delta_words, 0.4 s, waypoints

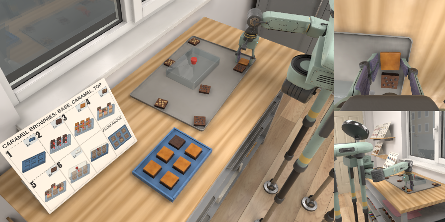R 407 966 1244, 0 100 0, 87 0 -50, 57. Base. Camera 989, 0 74 67, 100 0 0

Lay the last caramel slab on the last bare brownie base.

R right 0 tipaway 0 close 11 B499500500
